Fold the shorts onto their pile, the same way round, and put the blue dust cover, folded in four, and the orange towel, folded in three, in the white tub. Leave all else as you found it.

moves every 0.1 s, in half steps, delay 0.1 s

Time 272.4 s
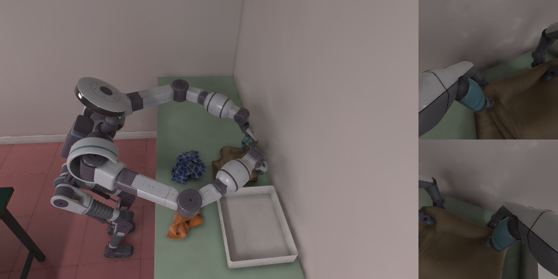C543 R588826527467590529594531512005t523547653i530573654m506572654e493778433 L582824573473593474405469488008t522455653i530427655m506427654e468754634

R504500500501500493500t499495501i500502500m500503500 L504500503501498493500t499505500i500497500m500497500
R503504501500500496500t499493500i500505500m500505500 L503504501t500505500i500494500m500496500
R505498502501500493500t500496500m500503500 L505498502499500494500t500502500i500498500m500498500
R505500502501500493500t500495500i500507500m500505500 L504500500501500493500t500504500i500496500m500495500
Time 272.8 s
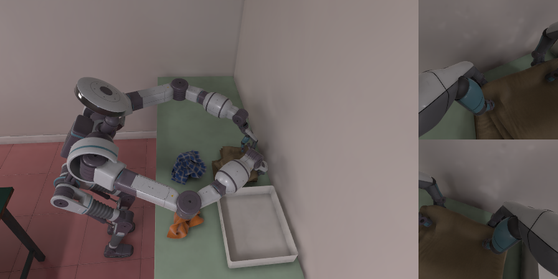C543 R589826527472591529596526512017t521539653i530577655m506577654e492779432 L583825573478594474404474488020t521462653i530422655m506423655e467753635

R504500500501500493500t500498500i500502500m500502500 L504500500501500493500t500502500i500499500m500497500
R504500500502502495500t500496500i500503500m500504500 L506498499501500493500t500505500i500496500m500495500
R504500500501502493500 L505500502501500493500t500502500i500498500m500498500
R507498501502500490500t500494500i500505500m500506500 L504498500502500490500t500505500i500495500m500496500
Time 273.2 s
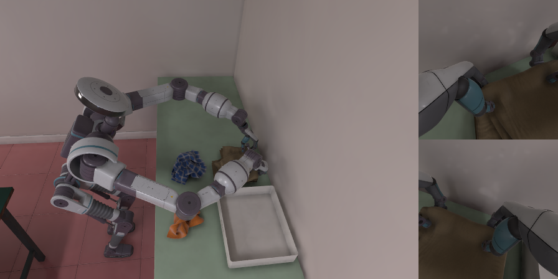C543 R590826527476592530597521512026t521535653i530582655m506581654e492780431 L585825573483595475403479488027t521466653i530418655m505418655e466754636

R507494501501500488500t500498500i500502500m500503500 L507496501501500488500t501502500i500498500m500498500
R507492501501500488500t500496500i500504500m500505500 L507492501501500488500t501505500i500496500m500495500
R505492502501500488500t500499500i500501500m500501500 L504492500502500490500t501500500i500500499m501500500
R504492500502500490500t500496500i500504500m500503500 L503490501502500490500t500503500i500497500m500497500
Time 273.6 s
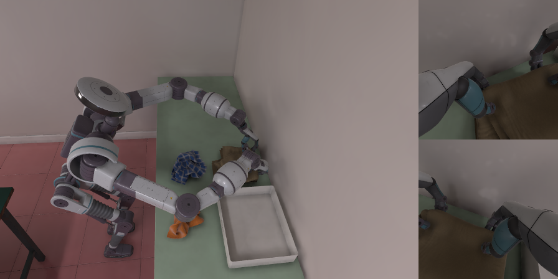C543 R592825527484594530598513512036t521530653i530586655m506586654e491781429 L586824573490597476402487487036t521470653i530414655m505414655e465754638

R502490499503500492500t500495500i500505500m500504500 L500490500500500491500t500505500i500495500m500495500
R500488500501500493500t500497500i500502500m500502500e498492487 L500490500501500493500t500503500i500498500m500498500
R498488501500500496500t501497500i500502500m500503500 L500490500500500496500t500504500i500497500m500497500
R500486500501500497500 L500490500501500497500
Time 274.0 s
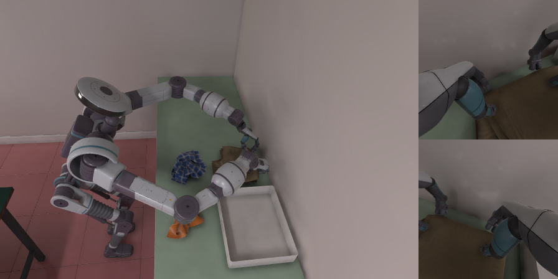C543 R593823527490594531599507512044t521526653i530591655m506590654e490780426 L587822573497597477401493487044t521474653i530410654m506410655e463753641

R499490498501500497500 L500488500501500497500
R499490498t500499500i500501500 L500488500i500499500m500499500
R498490501 L498488501499500498500i500499500e497488504
R499488503501500497500 L498488501
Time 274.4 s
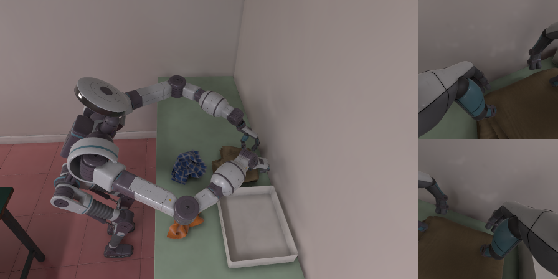C543 R593821527492595532599505512047t522524653i530592655m506592654e490779425 L587819573498597477401495487048t521476653i530408654m506408655e463752641

R498488501 L498488501501500497500
R499490498 L499490498
R500488500 L499488498
R500488500499500498500 L500488500499500498500
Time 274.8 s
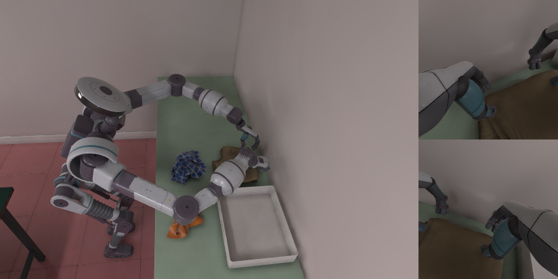C543 R593818527493595532599503512048t522524653i530592655m506592654e490779424 L587817573500597478401497487048t521476653i530408654m506408655e462750642

R498488501 L498490501
R497488499501500497500 L498490501
R499488498 L499488498502500499500
R499490498 L499488498
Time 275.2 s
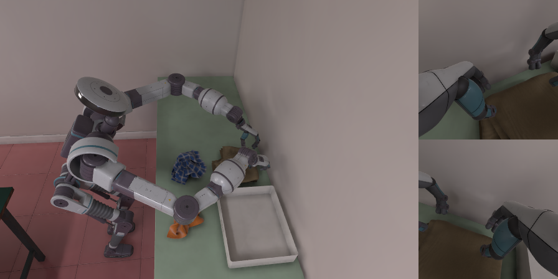C543 R592816527495595532599502512048t522524653i530592655m506592654e490778424 L587814573501597477401498487048t521476653i530408654m506408655e462749643

R498490501t500499500i500501500m500501500 L499490498499500498500t500501500m500499500
R498490501499500498500 L498490501499500498500
R498488501 L498488501
hold
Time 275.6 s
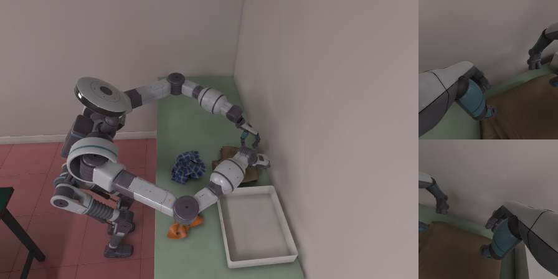C543 R592814527495595532599501512049t521523653i530593655m506593654e490777423 L586812573502597478401499487049t521477653i530408654m506407655e461748643

R499496498 L500496500
hold
hold
R493490495499498498500 L489490505502502499500
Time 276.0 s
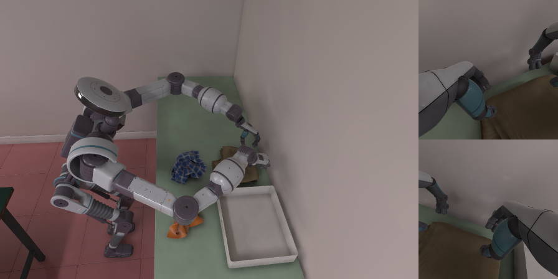C543 R592812527496595532599501512049t521523653i530593655m506593654e490777423 L586811573502597478401499487050t521477653i530408654m506407655e461748644

R480478488496496497500 L478480509504504498500i500499500
R468462480495494498500 L464466513504504498500e476476528
R457454477493494499500 L451458513504506500500e468468534
R449450470490492498500 L440454519507508501500
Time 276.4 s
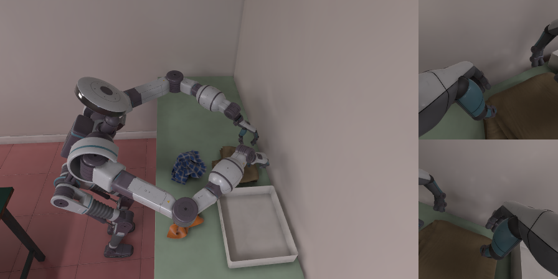C543 R588808525496595530599500514049t521523653i530593655m506593654e489775419 L582807575503598480401500489050t521477653i530407654m506407655e458745647

R441450467488490499500t500499500i500501500m500501500e487464455 L435454522507510501500t500501500m500499500
R440452465488490499500 L434456520507510501500
R438456466488490499500t500499500 L431462519508510503500i500499500
R436464465488490499500e491488478 L430468517508510503500e454478537
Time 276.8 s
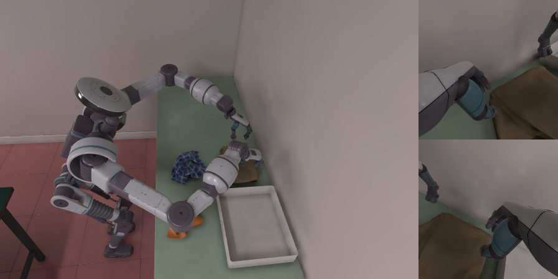C543 R576797517497598522598499520051t521523653i530594655m506594654e485768409 L569797579502599485400502496051t521477653i530407655m506406655e448739657

R436470465488492499500e478476455 L428474516508508503500e452478538
R433480464490494498500e473470451 L425478515506506504500e451484536
R432480463490496498500 L425480515505504502500e454490532
R428484464491496500500 L424482514507504501500e453488530
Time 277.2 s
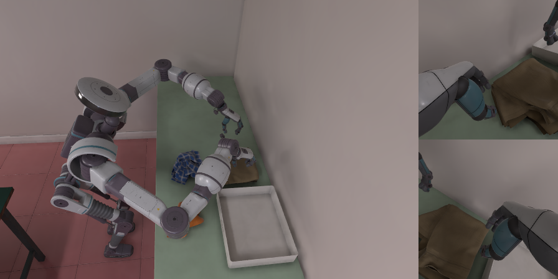C543 R562791510498599514597499526051t521522653i530594655m506594654e480764399 L553791583501600490400501501052t521478653i530406655m506406655e438735665

R428486464491496500500 L421488513508504503500
R426486463491498500500 L420488511506502504500
R426488463491498500500 L420488509505502502500
R430492468491498500500e470484462 L424492509505502502500e453494526
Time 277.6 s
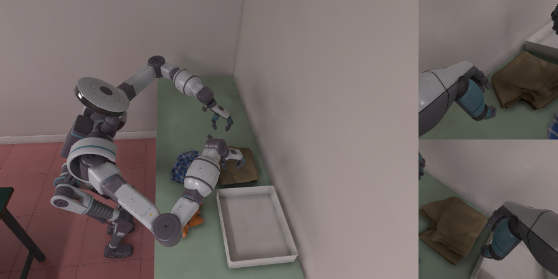C543 R547788502499600507596499528051t521522653i530594655m506594654e473762389 L536788586501600495400501503052t521478653i530406655m506406655e427734672

R436496471491498500500 L430494508505502502500
R450498476494498501500 L446498505505502502500
R465500484496498500500 L463502503
R482502491 L483500502
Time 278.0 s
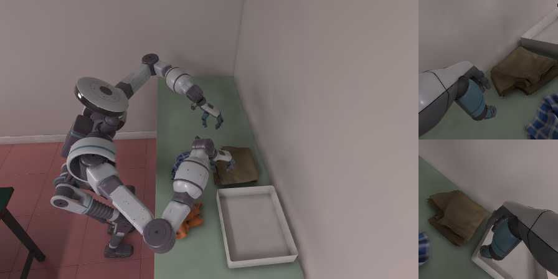C543 R533786495501600502596499529051t521522653i530594655m506594654e466759382 L521786588502600499400502505052t521478653i530406655m506406655e417734677

L496500500
R500502500499500503500
hold
hold
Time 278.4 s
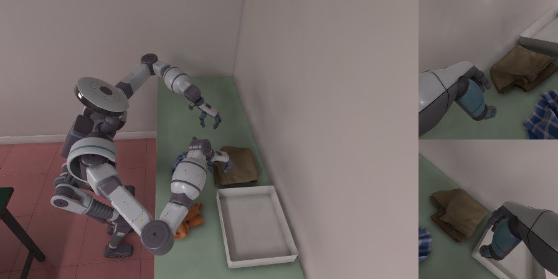C543 R531786494501600501595499530051t521522653i530594655m506594654e465759380 L519786588501600500400501505052t521478653i530406655m506406655e416734678

R496500500501504502500 L498500501500498500500
R491500500500510504500i500499500 L495500503500494500500i500501500
R487500500502516508500m500499500 L492502502501488502500
R482500500503520510500t500501500 L490502503501484502500t500499500m500501500
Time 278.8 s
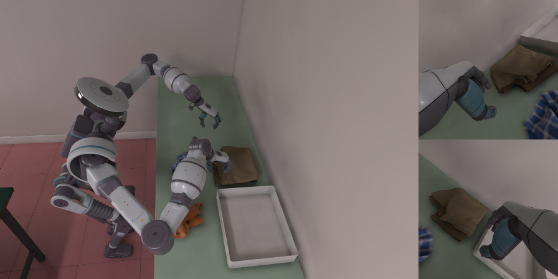C543 R530786494499600501596501526051t521522653i530594655m506594654e466759381 L519786588501600500400501503052t521478653i530406655m506406655e416734678

R479502499501522511500t500503500i500498500 L490504503500484500500
R477502498502524513500t500501500m500499500 L487506502500482500500i500501500
R476504501502526513500t500501500e509492509 L487510502500480500500t500497500i500502500m500501500e505492493
R477504503502526513500t500505500i500496500m500498500 L487512502501480502500t500499500i500501500m500501500
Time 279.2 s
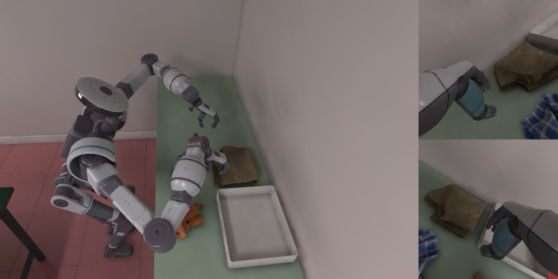C543 R525787494491600504599509510048t521524653i530592655m506593654e468759383 L516787589500600500400500490050t521477653i530407655m506407655e416734677

R475506504502526513500t500499500i500499500m500501500 L487512502503480501500t500497500i500502500m500502500
R476508505503526514500t500503500i500497500m500499500 L489516501503482501500t500501500i500499500m500501500
R476508505503526514500t500499500i500501500m500499500 L489518501500482500500t500500501i500501500
R476508505503526514500 L489518501500480500500t500501500i500499500
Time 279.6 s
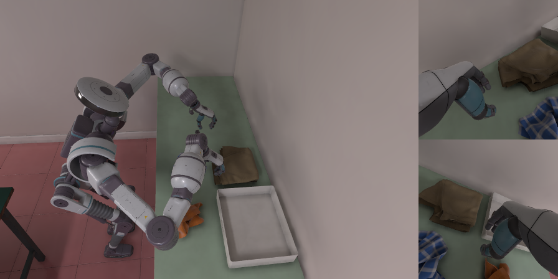C543 R519788495483598509598518491045t521525653i530589655m506593654e470758385 L514790589500600500403500476046t521475653i530409654m506408655e418733676

R477508507502526513500t500500501i500501500m500498500 L487518502501480502500t500499500i500501500m500501500
R478510509502526513500t500501500i500499500m500499500e513496516 L489518501501480502500i500501500
R478512509502526513500t500502500i500498500e510484511 L490522498500480500500
R478512509502526513500t500506499i500495499m500498500e508472507 L490522498500482500500t500499500i500501500m500501500
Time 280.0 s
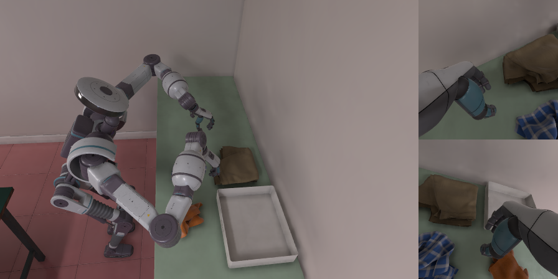C543 R514790497476596515592528472044t521526653i530590655m506590654e472759388 L511794590500600500408500461046t521475653i530409654m506409655e420734675

R478512509503526514500t500501500i500499500m500501500e506470504 L488524499501482502500t500497500i500501500
R479510511503526514500t500503500i500498500m500499500e506470504 L488522499503480501500t500499500i500501500m500501500
R479512511503526514500t500499500i500501500m500498500e506480508 L490524498503480501500t500497500i500502500m500501500e521498487
R479514511502526513500m500499500e507484510 L491526500501482502500t500499500i500501500m500501500
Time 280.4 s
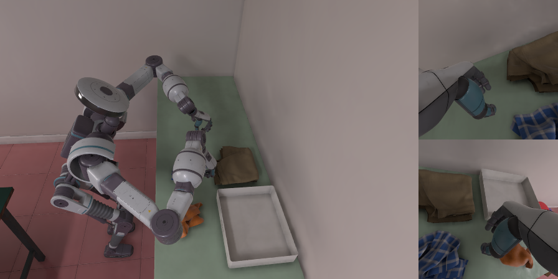C543 R509792499470593523582537455039t522529653i530587654m506590654e474753389 L509799589500600500414500448043t521473653i530410654m506410655e424735674

R479514511502526513500t500499500m500498500e507490510 L491526500500480500500
R479516511504526512500t500501500i500499500 L488528499500480500500i500501500m500501500
R479518511505526511500i500499500m500500501 L490528498501480502500
R479520511505526511500t500505499i500497500m500499500 L492528497501482502500t500499500m500502500
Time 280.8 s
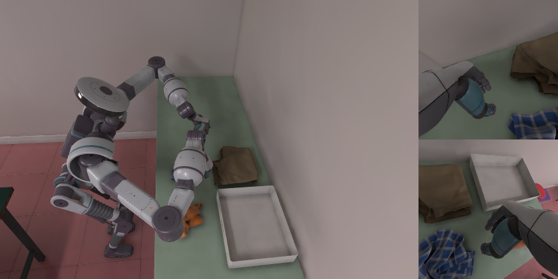C543 R504795502468589531567545441038t522529653i530587654m506587654e475751391 L507805589500600500423500436041t522472653i530411654m506411655e428736672

R479528515507526510500t500499500i500501500m500499500 L491532496500482500500t500497500i500501500m500501500
R478536518511526508500t500503500i500499500m500498499 L489536496500480500500t500493499i500503500m500502500
R477542521512526505500t500499501m500499500 L491542496501480502500t500499500i500499500m500501500
R478548522510526506500t500501500 L493546495503482501500i500501500m500501500e528516484
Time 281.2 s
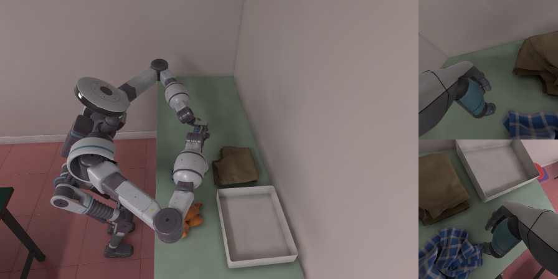C543 R499801506469585543551553432035t522531653i530586654m506587654e475756391 L505812589500600499433499426036t522469653i530413654m506413654e432739669

R479554524510526506500t500505499i500496500m500497500 L493548495502482499500e529516478
R479556526510526506500t500501500i500499500m500498500 L492550493500480500500t499500500i500501500m500501500e526520485
R479556524510524506500t500502500m500499500 L490550494501482502500t500498500
R483548524509522504500t500498500 L493542495500484500500t500494499i500502500m500502500
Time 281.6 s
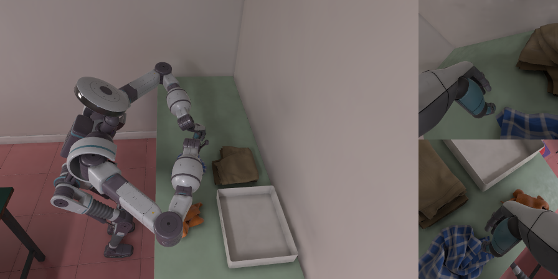C543 R494813511475580554535560428029t522534653i530583654m506584654e475763392 L503822587500600500444499417036t521470653i530414654m506414654e438744666

R485538519506518504500t500499500e499520503 L496532496500488500500t500499500i500499500m500501500
R488528513504512503500 L496524497500492500500t500501500i500501500
R495514507503506501500 L499512498
hold
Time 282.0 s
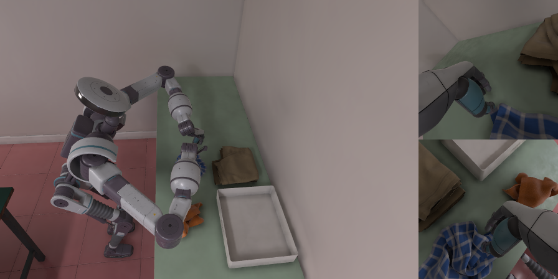C543 R492821516481577561523564427031t522533653i530584654m506584654e475769392 L502829586500600499452499412032t521467653i530414654m506415654e442748663

Lt500501500
hold
R500500500
R498508501 L499506503
R496516502 L499510503500498500500
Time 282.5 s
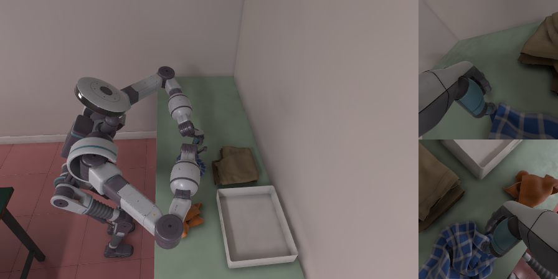C543 R491822516481576562523565427031t522533653i530584654m506584654e474769392 L502830586500600499453499412033t521469653i530415654m506415654e442749663

R496518502 L499512503
R497516504 L499512503
R496514504 L498510501
R496510506 L497508499
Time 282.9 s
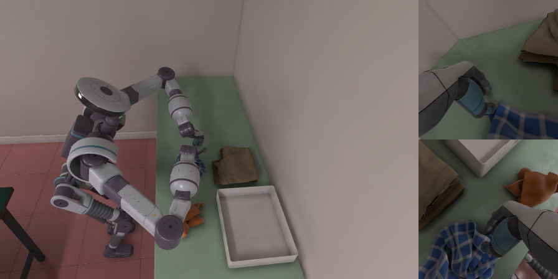C543 R491825517481576562523565427031t522533653i530584654m506584654e474771393 L502833587500600500453499412033t521469653i530415654m506415654e442750663

R497508508 L497506499
R498506510 L496506497
R498504514 L496506496e507496492
R497502517 L495504494
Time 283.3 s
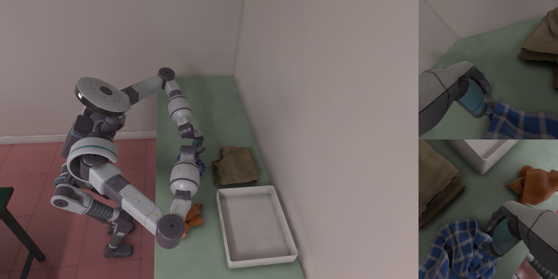C543 R490827519481576562523565427031t522533653i530584654m506584654e475772394 L501834587500600500453499411033t521469653i530415654m506415654e442751663

R497502517 L496502491
R498502514m500499500 L496502491
R498500510t500501500 L496502491
Rt500505499i500497499m500498499 L495500489
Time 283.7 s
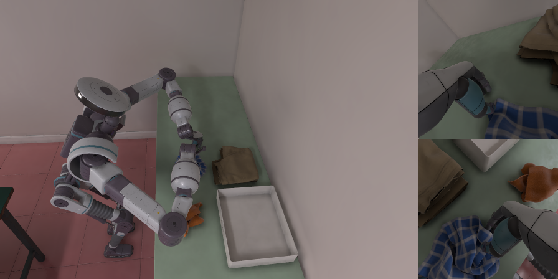C543 R490827522481576562523565427031t522533653i530584654m506584654e477773398 L500835585500600500453500412033t521469653i530415654m506415654e443751662

R501498502t500502500i500498500m500498500 L495500489
R500496500t500503501i500497501m500496501 L495500489
R500496500 L496502491
R502496499t500499500i500499500m499500500
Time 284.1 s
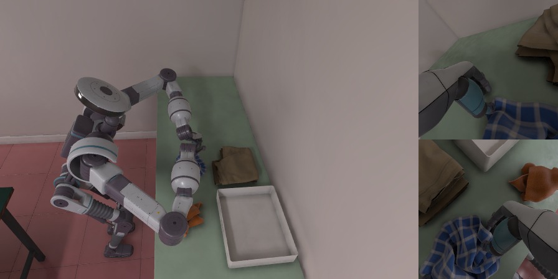C543 R490827522481576562523565427025t522536653i530581655m506581655e478773398 L499835583500600500453500412033t521469653i530415654m506415654e444751661

Rt500505499i500496499m500497499 L499500498
Rt500501500i500498500m500499500
Rm500498500
Ri500501500
Rt500504499i500497499m500498499
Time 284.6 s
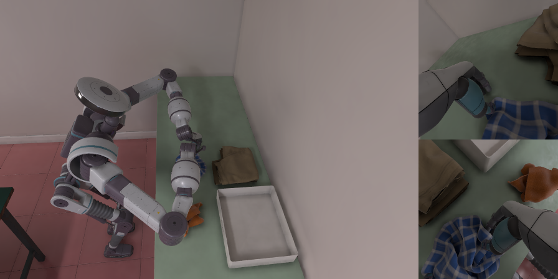C543 R490826522481576562523565427021t522537653i530579655m506578655e478773398 L499835582500600499453499412033t521469653i530415654m506415654e445751660

R499500498t500501500i500498500m500499500
Rt500502500i500499500
R500500500t500506498i500497499m500498499
Rt499500500i500499500m500499500
R502500499t500499500i500501500
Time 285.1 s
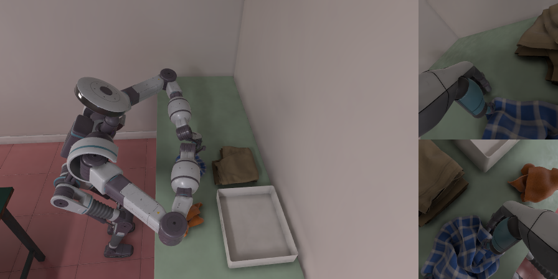C543 R490826522481576562523565427015t522541653i530576654m506577654e478773398 L499835582500600499453499412033t521469653i530415654m506415654e445751660

R501500497t501505499i500497499m500498500
Rt502515495i499491497m500495498
R501500497t502522493i499487496m501493497
R501500497i500490497
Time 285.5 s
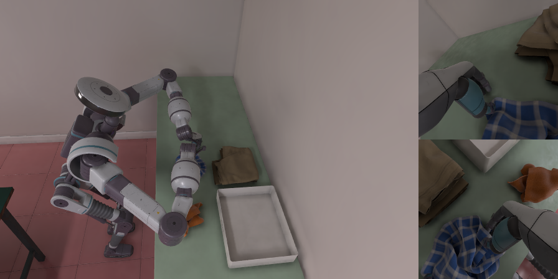C543 R490826522481576562523565427005t522547651i530572653m506574654e477773398 L499835582500600499453499412033t521469653i530415654m506415654e445751661

R501502497i500491497m500496499
R500502496t501512495
R502502495t501513495i499489496m500496499
R501502497
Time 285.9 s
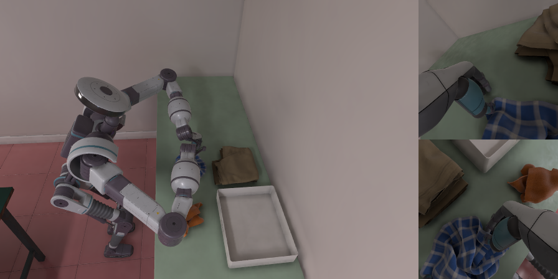C543 R490827521481576562523565427000t523553650i530570653m506570652e477773397 L499835582500600499453499412033t521469653i530415654m506415654e445751661

hold
Rt501513495i500488496m500497499
hold
Rt501514495
Ri500488496m500496499
hold
Rt501515494i500487495
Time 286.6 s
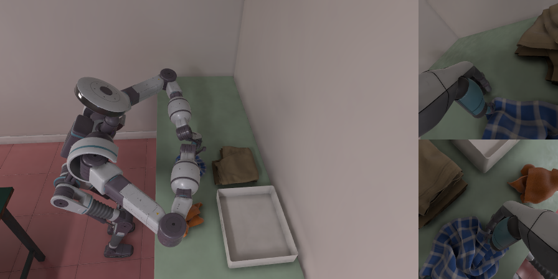C543 R490827521481576562523565427000t523553650i530570653m506567652e477773397 L499835582500600499453499412033t521469653i530415654m506415654e445751661

Ri499487495m501496498
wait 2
L500502500
L500504500
L500506500
L500506500
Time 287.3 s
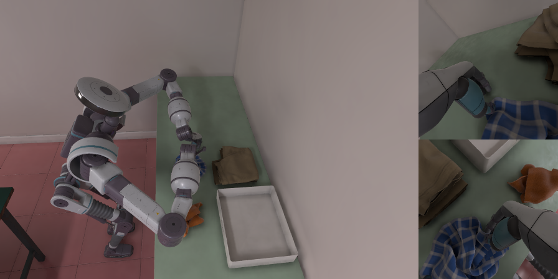C543 R490827521481576562523565427000t522554650i529570653m506567652e477773397 L499836582500600499453499412033t521469653i530415654m506415654e445752660

L500506500
L500506500
hold
L500506500501500502500
hold
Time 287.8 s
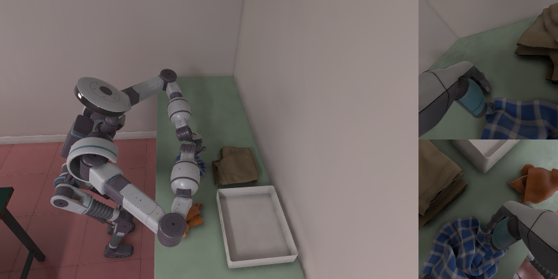C543 R490827521481576562523565427000t522554650i529570653m506567652e477773397 L499836582500600500453500411033t521469653i530416654m506415654e445752660

Li500499501
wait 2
L499506498i501500500
Lt500496499i500503499m500501499
L498506496t501491498i500506498m500503499
L497506495t501484496i500511497m500505498
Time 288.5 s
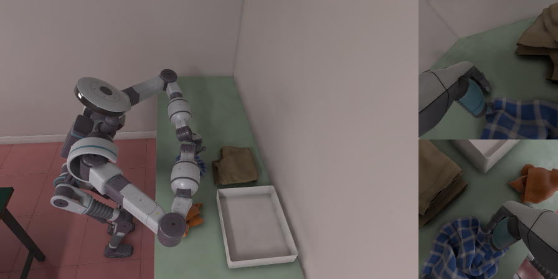C543 R490827521481576562523565427000t522554650i529570653m506567652e477773397 L499836582500600500454501411031t521467653i530416654m506416654e445752660

L497504495i500510498
L498502496t501485496i500510498m500506499
L498500496t501493499i500505499m500504500
L498500496t501492498i500506499m500505500
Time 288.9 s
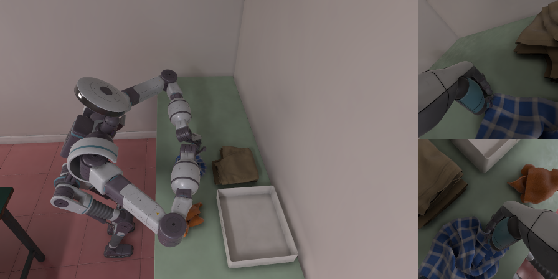C543 R490827521481576562523565427000t522554650i529570653m506567652e477773397 L498837581500600500453500411003t523449648i530429651m506422652e446753659

L498500496t500498500i500503500
L498500496t498514505i500491503m500497502
L498500496t498511505i500494503m500499502
L498500496t499506503i500495502m500498501
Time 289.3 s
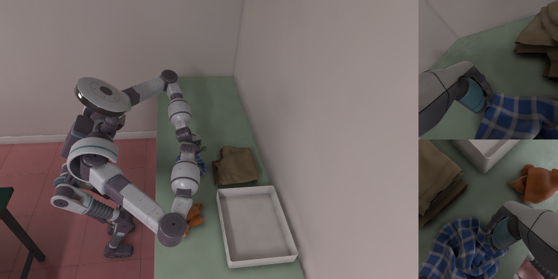C543 R490827521481576562523565427000t522554650i529570653m506567652e477773397 L498836580500600500453500411008t522454651i530428653m506424653e446753659

L498504496t501491498i500505499m500504499
L498506496t502481493i500512496m500507497
L497506495t502485495i500510497m500506498
Lt502488496i500508498m500505499
